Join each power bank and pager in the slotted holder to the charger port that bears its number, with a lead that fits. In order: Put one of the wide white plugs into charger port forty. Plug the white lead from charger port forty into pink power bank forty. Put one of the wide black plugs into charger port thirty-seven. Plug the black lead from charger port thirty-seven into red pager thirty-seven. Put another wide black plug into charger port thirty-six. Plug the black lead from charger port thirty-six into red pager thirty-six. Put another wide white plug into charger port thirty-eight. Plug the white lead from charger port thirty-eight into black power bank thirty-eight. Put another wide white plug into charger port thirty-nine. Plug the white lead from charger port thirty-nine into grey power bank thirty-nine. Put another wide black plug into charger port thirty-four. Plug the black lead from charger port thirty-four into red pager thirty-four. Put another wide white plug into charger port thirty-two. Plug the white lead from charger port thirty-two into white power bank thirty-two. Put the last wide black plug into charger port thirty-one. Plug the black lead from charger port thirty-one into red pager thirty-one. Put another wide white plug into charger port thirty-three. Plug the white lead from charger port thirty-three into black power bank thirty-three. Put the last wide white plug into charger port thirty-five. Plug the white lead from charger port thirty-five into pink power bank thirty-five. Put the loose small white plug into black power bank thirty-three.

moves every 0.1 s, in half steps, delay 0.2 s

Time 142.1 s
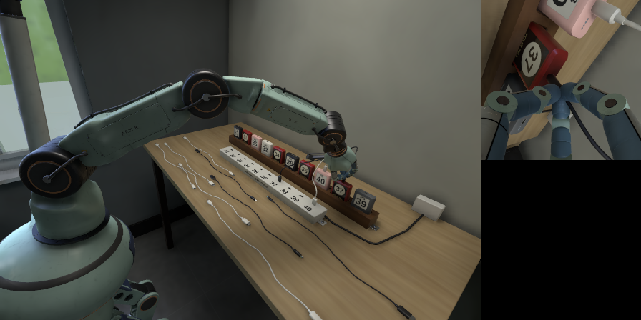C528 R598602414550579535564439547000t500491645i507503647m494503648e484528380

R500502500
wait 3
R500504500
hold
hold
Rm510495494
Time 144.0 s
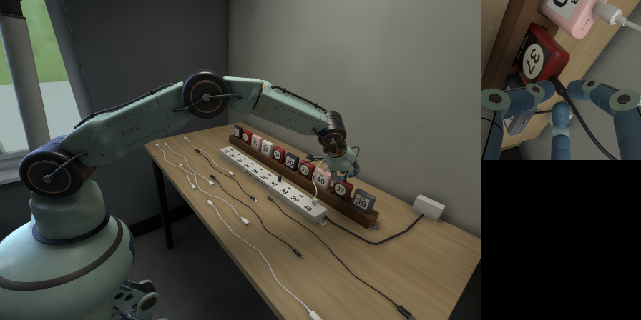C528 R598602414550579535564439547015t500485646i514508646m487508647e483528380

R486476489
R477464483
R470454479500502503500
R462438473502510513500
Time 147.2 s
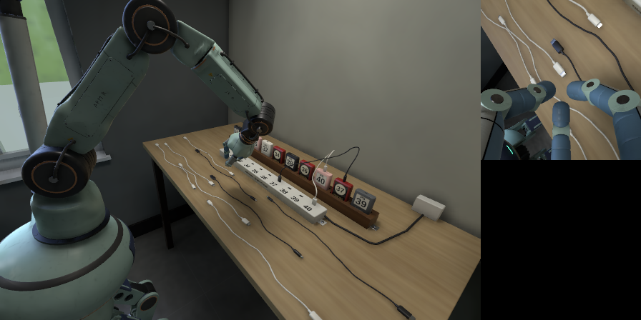C528 R493604437460577550557563448014t500485646i513508646m487508647e457498387

R458586534503512514500
R475552520
R492518506
hold
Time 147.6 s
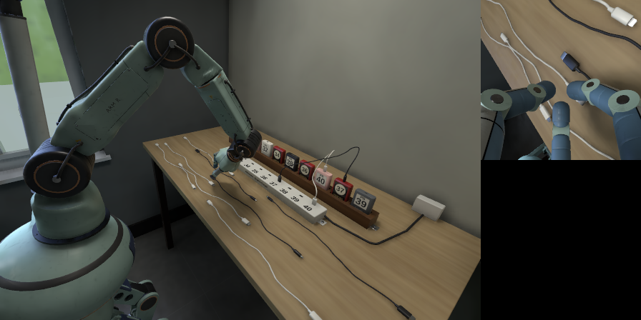C528 R483620445456571555545570444014t500485646i513508646m487508647e463505392

hold
hold
hold
R500498500
hold
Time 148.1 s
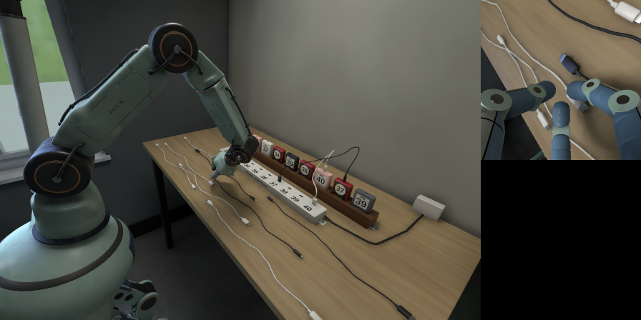C528 R482623446456571555544571444014t500485646i513508646m487508647e464506393

R501498499
hold
hold
hold
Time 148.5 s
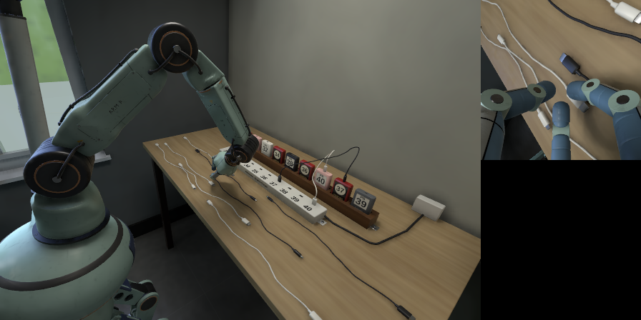C528 R482622446456571555544571444014t500485646i513508646m487508647e464506393

R497528523500504500500
R495552540500506500500
R495548531
R499528513500502500500
R499514501
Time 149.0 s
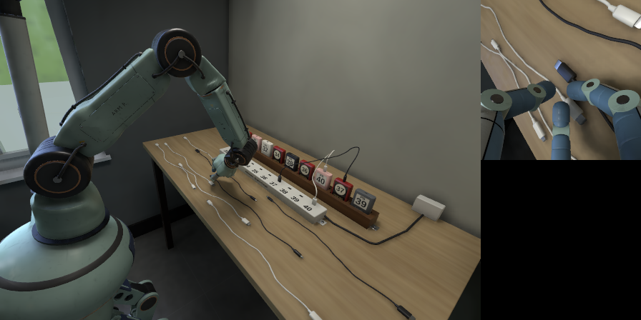C528 R481629451458571556542571443014t500485646i513508646m487508647e466512397

R499512501
R497510503
R497508503
R497506503m498504502
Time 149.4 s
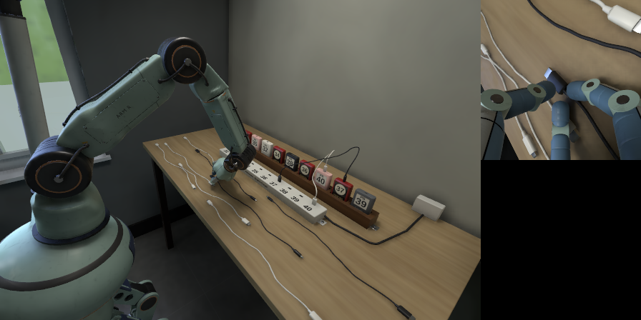C528 R481632452458571557542571443013t500485646i513508646m488506646e467513398

R497504503m497505502
R496504504m496506502
R496504504m496507503
R497506503m495508503
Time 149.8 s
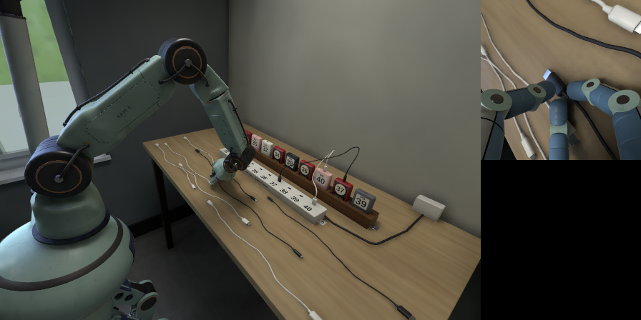C528 R481633452458571556542570443011t500485646i513508646m489503645e467513399

R499510501m495509504
R499510501m495510504
Rm494512504
hold
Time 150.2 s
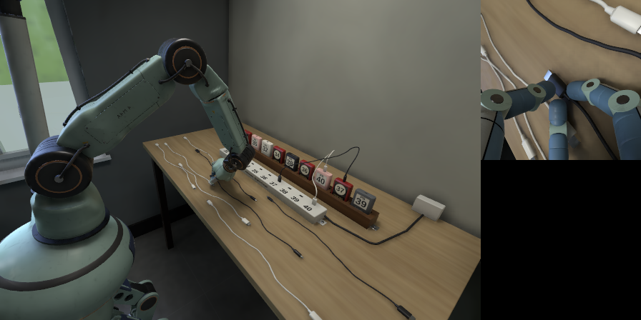C528 R481633453458571556542570443011t500485646i513508646m489502645e467514399

Rm493514505
Rm493515505
Rm492516505
Rm492517505
Rm492518505
Rm492519505
Rm491520505
Rm491521505
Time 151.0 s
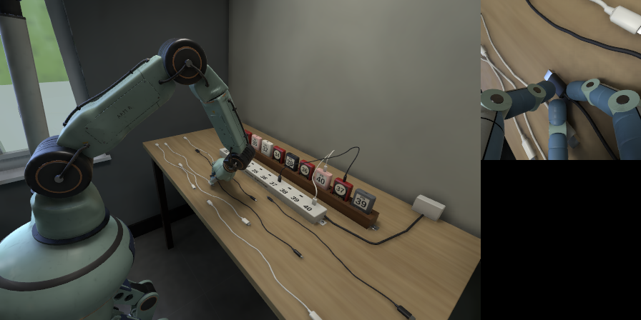C528 R481633453458571556542570443012t500485646i513508646m488503645e467514399

R500502500m491522505
R500494500501496499500m491522505
R503494497501486499500m491521504
R506496497503476500500
R506500494501468501500
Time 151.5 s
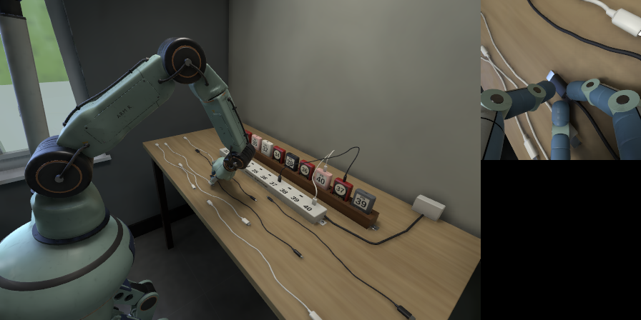C528 R481631453457571555543570444015t500485646i513508646m488511647e467513399

R506504494500466500500m494512502
R504506496500468500500m494508502
R500508497500468500500m494504502
R501508499501466499500m495503502
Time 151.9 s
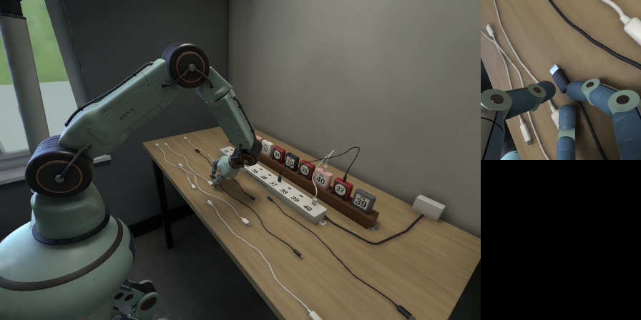C528 R482631452445571544555571455019t500485646i513508646m485518648e470518401

R501510499500466500500m495503502
R501510499500478500500m497505502
R500510500m497504502
R497508500500508500500m497504502
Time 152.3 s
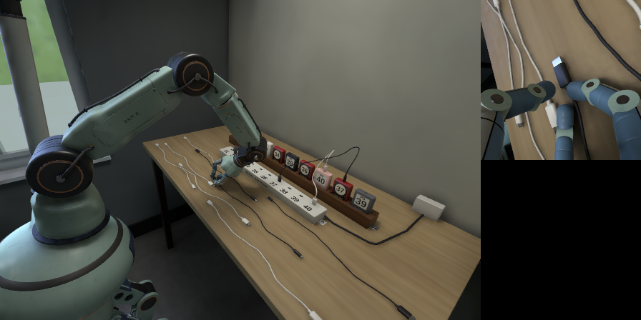C528 R482632451437571532563571468017t500485647i513508646m486513647e471522404

R497506500500524500500m497504502
R496506501500532500500m497504502
R496504501500534500500
R494504500500534500500m497504502
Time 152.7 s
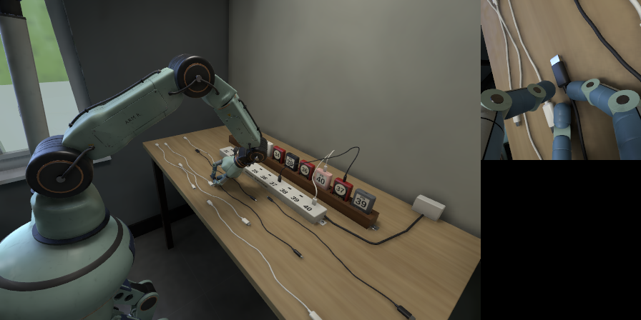C528 R482633451440571537560571463015t500485647i513508646m486510647e471521403

R496504501500534500500m497504503
R496504501500532500500
R497502500500532500500m498504502
R496502501500522500500m498504502
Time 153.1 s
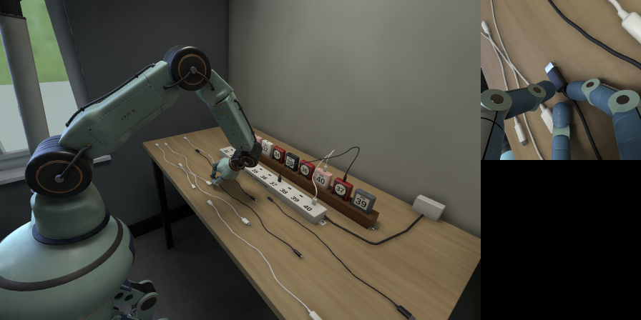C528 R482633452449571549551571451015t500485647i513508646m486508647e469517400

hold
R496504504
R496504504
R497506503m498504501
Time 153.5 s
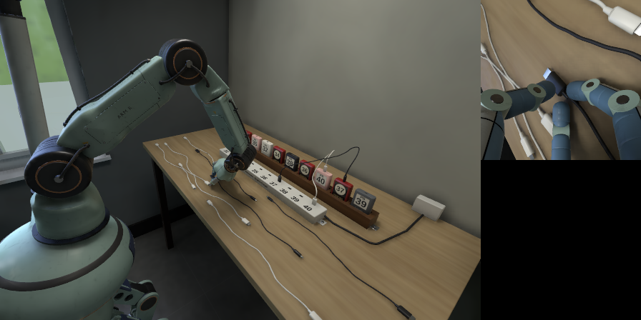C528 R481633452457571556543571444014t500485647i513508646m486508647e468514399

R499508501
R499508501
hold
Ri501501501
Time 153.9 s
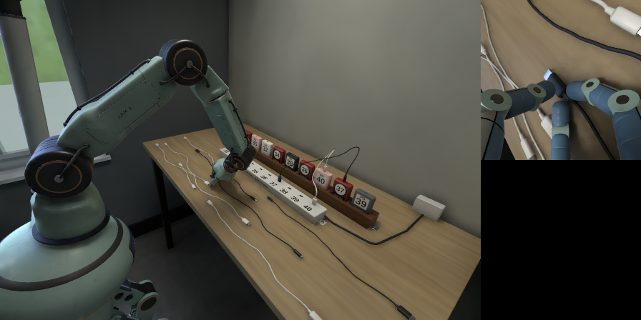C528 R481633453457571556543571444013t500485647i513507646m487507647e468514399

hold
Rt500503500i498500501m501503502
R500506503t500505500i497499501m504500501
R501508504i496499500m504499500
R501508504t500505500i496499500m505499500
R500508503t500505500i496499501m505499500
